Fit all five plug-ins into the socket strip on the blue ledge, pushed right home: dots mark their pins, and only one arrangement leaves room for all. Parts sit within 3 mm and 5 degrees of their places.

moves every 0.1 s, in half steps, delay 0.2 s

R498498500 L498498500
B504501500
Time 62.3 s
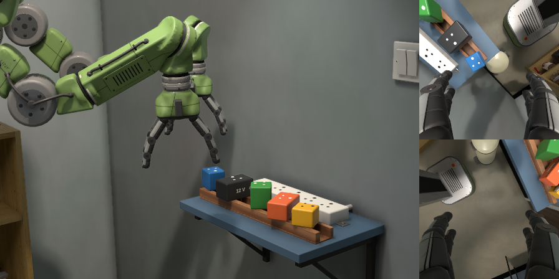C514 R479600608502600502600498509126t518426647i518574647m482574647r482426647e407565597 L486607702500600500401500512126t518574647i518426647m482426647r482574647e412565691

B514505500
B527510500
B538514501
B544516501
B543516501
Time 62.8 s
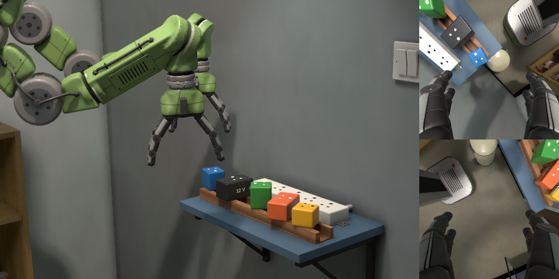C514 R483599612503600503600497509126t518426647i518574647m482574647r482426647e411565601 L490606707501600501401501512126t518574647i518426647m482426647r482574647e416565695

B537514500
B527510500
B513504500
hold
hold
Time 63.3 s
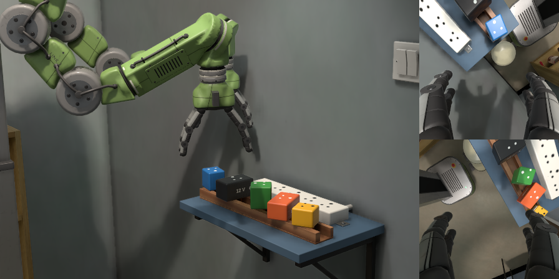C514 R499600631502600502600498510126t518426647i518574647m482574647r482426647e424565617 L505608726500600499401500511126t518574647i518426647m482426647r482574647e430565712

hold
R503502503
hold
hold
hold
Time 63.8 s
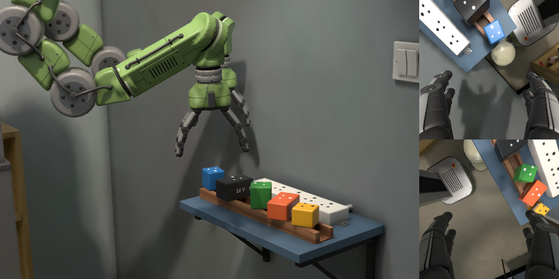C514 R497600629502600503600498510126t518426647i518574647m482574647r482426647e425565618 L504606723500600500401500511126t518574647i518426647m482426647r482574647e430565712

L493496497
hold
hold
R498502500 L498500500
R500510502e504512501 L500510502e502508502
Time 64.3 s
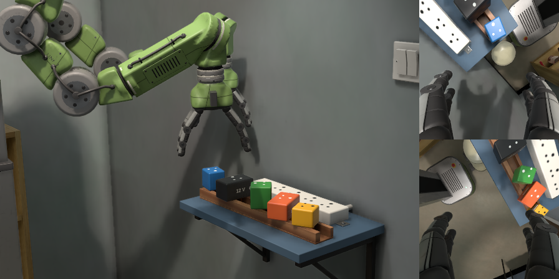C514 R497600629502600503600498510126t518426647i518574647m482574647r482426647e424565618 L504606724500600500401500511126t518574647i518426647m482426647r482574647e430565712

R500524502e502524500 L500526502e502524502
R498538502e500538500 L498540500e500540500
R496550501e500548500 L498548500e500546500
R496554499e500554500 L496554499e498548500
R498548498e502550500 L496548499e500546500
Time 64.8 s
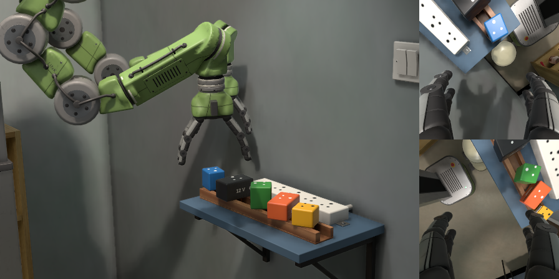C514 R497606630502600502600498509126t518426647i518574647m482574647r482426647e424569618 L504613724500600500401500511126t518574647i518426647m482426647r482574647e430569712

R498546500e502548500 L498544500e500544500
R498542500e502544500 L498542500e502542502
R498540500e502542500 L498540500e500542502
R498540500e502542500 L498540500e500542502
R496542501e502544500 L498542500e500544502
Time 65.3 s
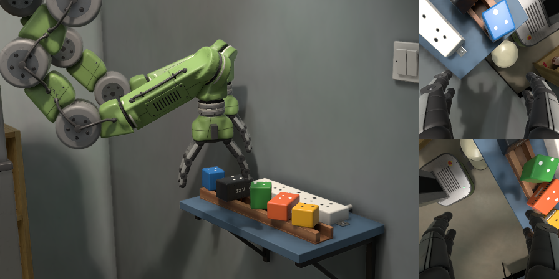C514 R497619629502600503600498510126t518426647i518574647m482574647r482426647e424582618 L504626724500600500401500511126t518574647i518426647m482426647r482574647e430581712

R496542501e502544500 L496542501e500544502
R498538500e502542500 L496538501e502542502
R498530500e504534501 L498528500e504540501
R498514500 L498514500
hold
